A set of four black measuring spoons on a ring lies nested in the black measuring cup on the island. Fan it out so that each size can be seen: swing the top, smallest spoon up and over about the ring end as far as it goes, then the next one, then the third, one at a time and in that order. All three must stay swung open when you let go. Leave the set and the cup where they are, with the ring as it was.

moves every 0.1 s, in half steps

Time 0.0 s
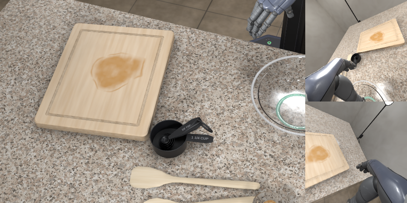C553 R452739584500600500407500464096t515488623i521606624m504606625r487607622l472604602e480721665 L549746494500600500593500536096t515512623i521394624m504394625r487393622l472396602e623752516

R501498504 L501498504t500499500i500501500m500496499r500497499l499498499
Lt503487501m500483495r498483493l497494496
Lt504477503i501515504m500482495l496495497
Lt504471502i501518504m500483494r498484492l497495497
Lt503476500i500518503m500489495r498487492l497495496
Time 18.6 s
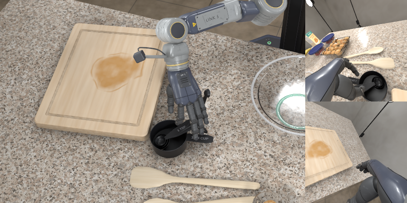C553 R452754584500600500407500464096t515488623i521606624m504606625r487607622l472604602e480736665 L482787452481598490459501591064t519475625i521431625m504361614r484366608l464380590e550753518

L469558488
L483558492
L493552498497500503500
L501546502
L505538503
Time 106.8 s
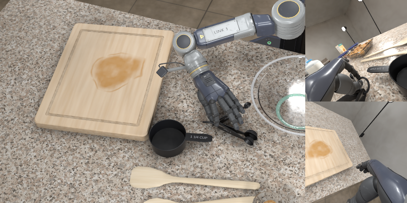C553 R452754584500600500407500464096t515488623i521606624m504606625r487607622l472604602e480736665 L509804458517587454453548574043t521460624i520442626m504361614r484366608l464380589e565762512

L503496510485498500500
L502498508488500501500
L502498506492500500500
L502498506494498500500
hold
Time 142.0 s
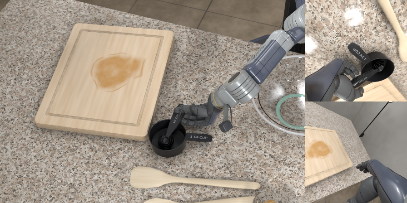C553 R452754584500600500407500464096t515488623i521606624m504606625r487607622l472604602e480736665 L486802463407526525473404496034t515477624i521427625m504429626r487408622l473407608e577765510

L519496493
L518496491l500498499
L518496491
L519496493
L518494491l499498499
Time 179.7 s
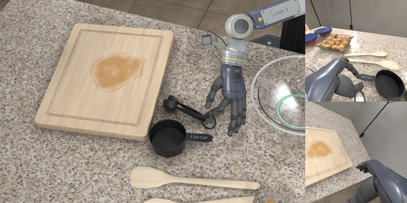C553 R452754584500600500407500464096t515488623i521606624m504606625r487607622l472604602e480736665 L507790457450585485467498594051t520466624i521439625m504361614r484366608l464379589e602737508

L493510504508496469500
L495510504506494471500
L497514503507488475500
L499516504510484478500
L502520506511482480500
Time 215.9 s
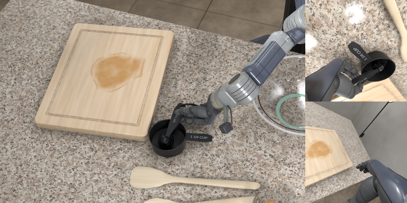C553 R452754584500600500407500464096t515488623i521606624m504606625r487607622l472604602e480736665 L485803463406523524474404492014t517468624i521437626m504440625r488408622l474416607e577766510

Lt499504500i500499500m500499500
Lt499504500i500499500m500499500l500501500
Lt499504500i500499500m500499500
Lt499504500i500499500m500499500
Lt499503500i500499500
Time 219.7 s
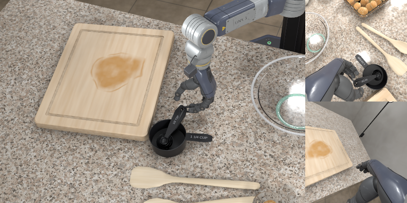C553 R452754584500600500407500464096t515488623i521606624m504606625r487607622l472604602e480736665 L489783460439579499425443533034t515478624i521427625m504429625r488407622l473406607e565739511

L490498517481500476500
L490500517480500475500
L490500517480500475500
L492502517481502476500
L492504517481502476500
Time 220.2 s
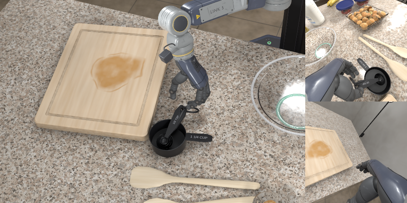C553 R452754584500600500407500464096t515488623i521606624m504606625r487607622l472604602e480736665 L487784462457589486415466541034t515478624i521427625m504429625r488407622l473406607e555737516

L490506517481500476500
L491508519481500476500
L491510519480500475500
L493512519480500475500
L493512519481500478500
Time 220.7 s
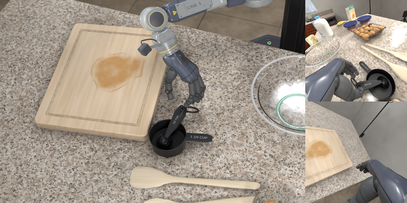C553 R452754584500600500407500464096t515488623i521606624m504606625r487607622l472604602e480736665 L484788466481592467411497545034t515478624i521427625m504429625r488407622l473406607e544739523

L498506513488500487500
hold
hold
hold
hold
L501498504
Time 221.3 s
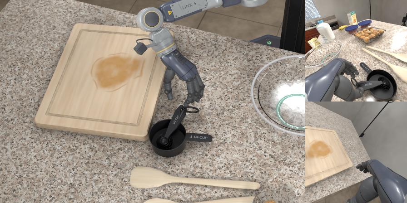C553 R452754584500600500407500464096t515488623i521606624m504606625r487607622l472604602e480736665 L484788467484592464411502545034t515478624i521427625m504429625r488407622l473406607e541741525

Lt506506500i500496500m500488500r500489499l499491495
Lm500483503r499483497l498493497
Lm500483502r498483496
Lm500482500r498483494l497495497
Lm500482499r498484493l498495497
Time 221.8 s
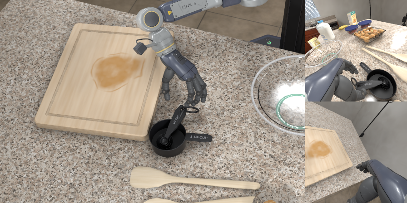C553 R452754584500600500407500464096t515488623i521606624m504606625r487607622l472604602e480736665 L484788467484592464411502545051t521483624i521424625m504411628r486389618l471399604e541741525

Lm500482498r499487494l498495497
Lm500482496r499491496l499495497
Lm500482495r500494497l499495497
Lm500482494r500495498l499495497
Lm500484493r500495498l499495496
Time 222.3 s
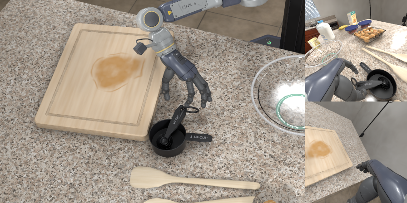C553 R452754584500600500407500464096t515488623i521606624m504606625r487607622l472604602e480736665 L484788467484592464411502545067t521484624i521423625m504381623r485371611l469394601e541741525

Lm500488494r500496498l498495496
Lm500491496l498495496
Lm500494498
Lm500495498l499495496
Ll499495496
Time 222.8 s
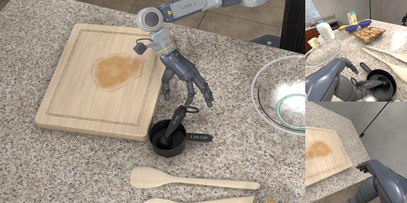C553 R452754584500600500407500464096t515488623i521606624m504606625r487607622l472604602e480736665 L484788467484592464411502545075t521484624i521423625m504363615r485367608l467389598e541741525

L504498505l499495496
Ll498496496
Ll499497497
Ll499497497
hold
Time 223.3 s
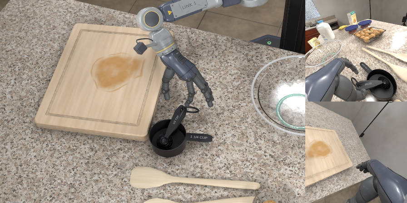C553 R452754584500600500407500464096t515488623i521606624m504606625r487607622l472604602e480736665 L484788467484592464411502545077t521484624i521423625m504361614r485367608l466384593e541741525

L504502501500502500500t500499500l500499499
L504520499502504499500l500499499
L505540496502508499500t500499500
L505544496502510501500t500499500e509518489
L506538498502508501500e510510493
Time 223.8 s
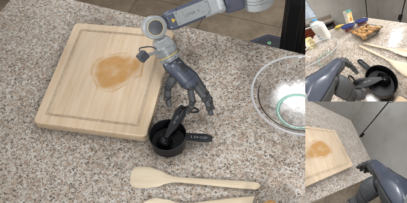C553 R452754584500600500407500464096t515488623i521606624m504606625r487607622l472604602e480736665 L484797466482593467414501550075t521483624i521423625m504361614r485366608l466383593e543743523

L504530501
L501524504500502500500
L502518506
L501512504
L503506503
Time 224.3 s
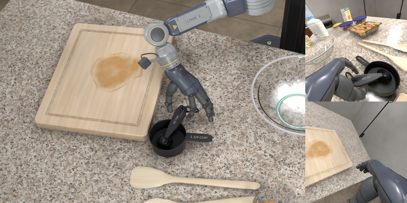C553 R452754584500600500407500464096t515488623i521606624m504606625r487607622l472604602e480736665 L485803466482593467414501551075t521483624i521423625m504361614r485366608l466383593e544746522

hold
L503498503
hold
Lt500501500i500503500
Lt500493500i501502501
Li501502501
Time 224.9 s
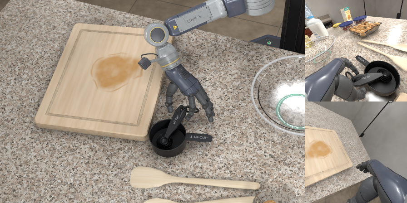C553 R452754584500600500407500464096t515488623i521606624m504606625r487607622l472604602e480736665 L485803466482593467414501552071t521480624i521425626m504361614r485366608l466383593e544746522

Li500502501
Li500504500
Li500505500
Li500505500
Li500505499
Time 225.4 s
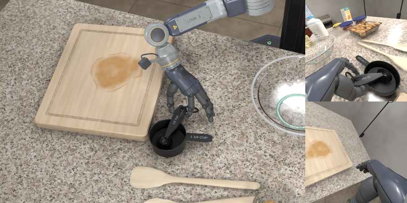C553 R452754584500600500407500464096t515488623i521606624m504606625r487607622l472604602e480736665 L485803466482593467414501552065t521476624i521431626m504361614r485366608l466383593e544746522

Lt499501500i499505499
Li499505499
Lt498500500i499505499
Lt498499500i500505499
Lt498497500i500505499
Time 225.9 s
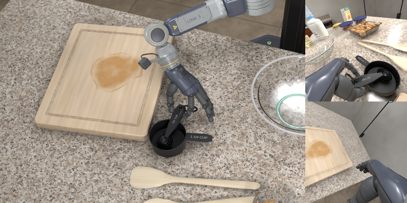C553 R452754584500600500407500464096t515488623i521606624m504606625r487607622l472604602e480736665 L485803466482593467414501551066t519479625i521435626m504361614r485366608l466383593e544746522

Lt499496500i501505499
L503496503499502498500t501494500
L502494501501504496500
L502494501501504496500
L502494501499504496500
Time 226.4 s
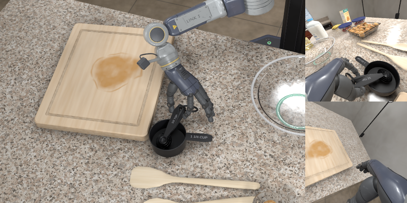C553 R452754584500600500407500464096t515488623i521606624m504606625r487607622l472604602e480736665 L485802466483593468416503554065t520478625i522435626m504361614r485366608l466383593e543746522

L506494498498510494500
L508494498496516493500
L512494497496518493500
L511496495496518493500
L508496498
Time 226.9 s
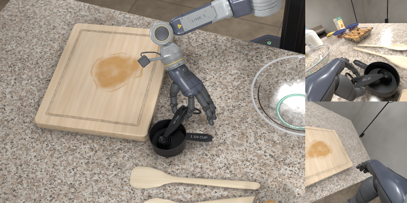C553 R452754584500600500407500464096t515488623i521606624m504606625r487607622l472604602e480736665 L487802464485593468425510565065t520478626i522435626m504361614r485366608l466383593e548745519

L502498501499504498500
hold
L501498504
L503496503500502500500
L507494496497512497500
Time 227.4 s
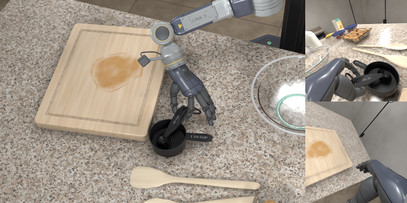C553 R452754584500600500407500464096t515488623i521606624m504606625r487607622l472604602e480736665 L487801464485594468427511567065t520478626i522435626m504361614r485366608l466383593e549744519

L512492490494524493500
L513492488493530492500
L513494488495530491500e527484484
L511494487495530489500
L509494487493530492500
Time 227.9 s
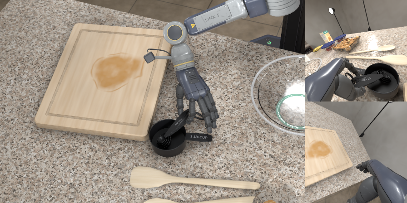C553 R452754584500600500407500464096t515488623i521606624m504606625r487607622l472604602e480736665 L490800460485593467449521583065t520478626i522435626m504361614r485366608l466383593e558740514

L508496485494528495500
L510496485498528501500
L510498485499528502500
L510498485499528502500
L508498485499528502500e537494489
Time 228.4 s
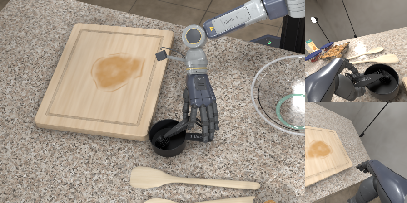C553 R452754584500600500407500464096t515488623i521606624m504606625r487607622l472604602e480736665 L491800455477593470471523593065t520478626i522435626m504361614r485366608l466383593e570739509

L506498484498528501500e535496492
L506498484498528501500e533500492
L504500484499526502500e534502494
L504498491499516502500
hold
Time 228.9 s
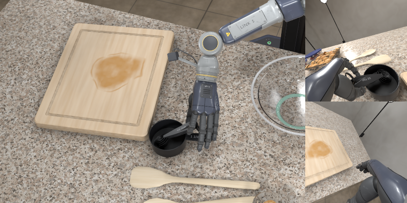C553 R452754584500600500407500464096t515488623i521606624m504606625r487607622l472604602e480736665 L492801451470592475493524597065t520478626i522435626m504361614r485366608l466383593e579738508

hold
L501498504500500500500
hold
hold
L502500501499500502500
L501502504497502503500
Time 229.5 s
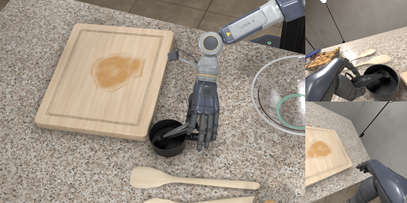C553 R452754584500600500407500464096t515488623i521606624m504606625r487607622l472604602e480736665 L492801451469592475493524597065t520478626i522435626m504361614r485366608l466383593e580738508

L501502504495502504500
L499502504495502506500
L499502504495502506500
L501502504495502506500
L501500504
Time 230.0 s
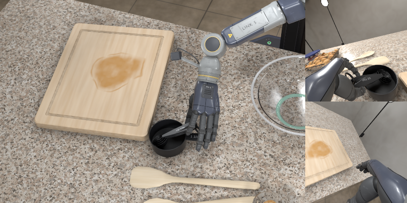C553 R452754584500600500407500464096t515488623i521606624m504606625r487607622l472604602e480736665 L491802451465589472494528596065t520478626i522435626m504361614r485366608l466383593e581740507

L501498504498500501500
hold
hold
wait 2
L502498501
L502496499
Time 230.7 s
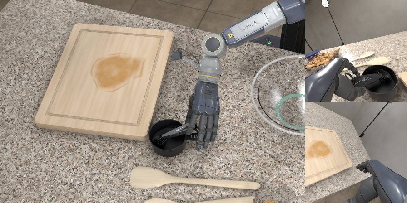C553 R452754584500600500407500464096t515488623i521606624m504606625r487607622l472604602e480736665 L491802451464589471494528596065t520478626i522435626m504361614r485366608l466383593e581740507

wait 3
L501498504
hold
L499498502
hold
hold
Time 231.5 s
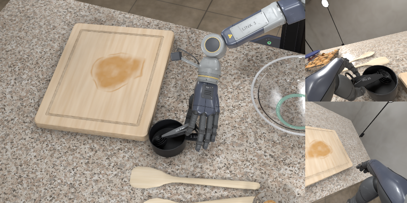C553 R452754584500600500407500464096t515488623i521606624m504606625r487607622l472604602e480736665 L491802451464589471494528596065t520478626i522435626m504361614r485366608l466383593e581740507

L501498504
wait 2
Lt500507500i500498500
Lt501508500
Lt501508500i499498500
Li499498500
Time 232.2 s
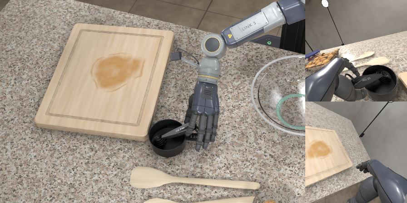C553 R452754584500600500407500464096t515488623i521606624m504606625r487607622l472604602e480736665 L491802451464589471494528596074t521486626i521433626m504361614r485366608l466383593e581740507

Lt500498500i499498500
Lt500496499i500498500
Li500498500
Li500498500
Lt500498500i500498500
Lt500498500i500497500
hold
Li500498500
Ll499498498
L501496504
L500496506
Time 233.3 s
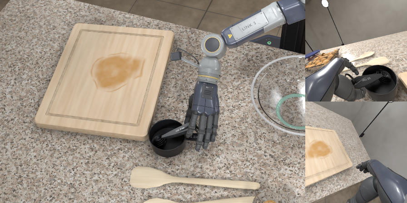C553 R452754584500600500407500464096t515488623i521606624m504606625r487607622l472604602e480736665 L491802451464589471494528596072t521481625i521427626m504361614r485366608l465382591e581740507

L498496507499500498500l499498498
L495494506499498498500
L492490507499496496500
L486488508500496492500
L481488506499496490500
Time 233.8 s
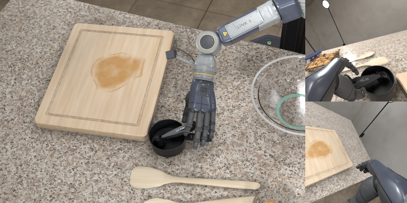C553 R452754584500600500407500464096t515488623i521606624m504606625r487607622l472604602e480736665 L489801452467590470493529595072t521481625i521426626m504361614r485366608l464380590e577739508

L476488505499494488500e451494512
L468494503501494487500e438500516
L459498501500494485500
L459504501500492485500
L465504502499492488500
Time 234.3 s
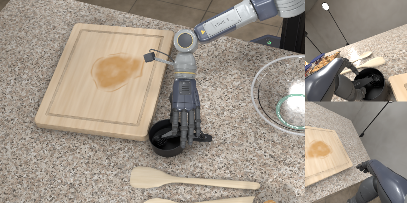C553 R452754584500600500407500464096t515488623i521606624m504606625r487607622l472604602e480736665 L480800452482593469491530595072t521481625i521426626m504361614r485366608l464380589e561740512

L480504502498496492500
L492508500499498496500
L499510498499498498500
L500514500499498498500
L499516498
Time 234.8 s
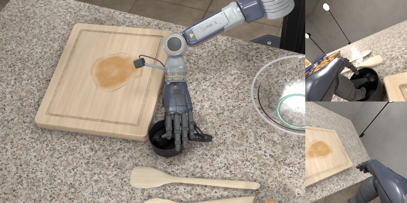C553 R452754584500600500407500464096t515488623i521606624m504606625r487607622l472604602e480736665 L477803451487594468489531595072t521481625i521426626m504361614r485366608l464380589e554744515

L501516498499500498500
L502510499
hold
Lt499502500
hold
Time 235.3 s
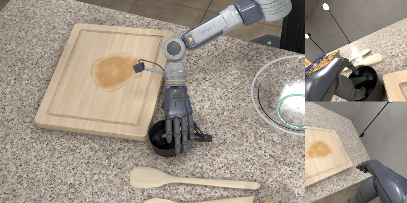C553 R452754584500600500407500464096t515488623i521606624m504606625r487607622l472604602e480736665 L477806450488594468490531595072t521481625i521426626m504361614r485366608l464380589e553746516

Lt499505500
Lt499505500
Lt499505500
Lt500505500
hold
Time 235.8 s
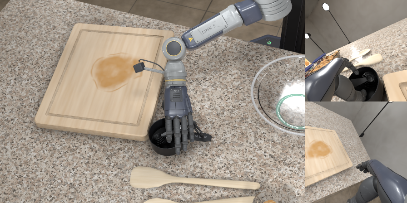C553 R452754584500600500407500464096t515488623i521606624m504606625r487607622l472604602e480736665 L477806450488594468490531595077t520486625i521426626m504361614r485366608l464380589e553746516

hold
hold
hold
Lt503508500i500505500
Lt504503500
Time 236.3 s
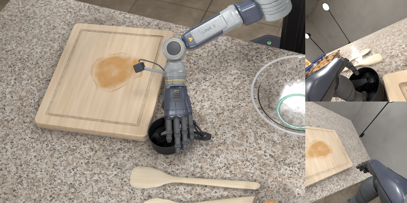C553 R452754584500600500407500464096t515488623i521606624m504606625r487607622l472604602e480736665 L477806450488594468490531595082t521492625i521429626m504361614r485366608l464380589e553746516

Lt501499500i500505500
Lt497496500
Lt496498500
hold
hold
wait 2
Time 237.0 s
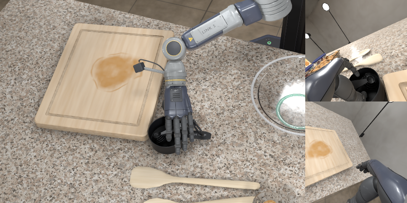C553 R452754584500600500407500464096t515488623i521606624m504606625r487607622l472604602e480736665 L477806450488594468490531595077t519490625i521432626m504361614r485366608l464380589e553746516

L502484501
L502470499
L502462499
L502464501e497482503
L503476503e495484504
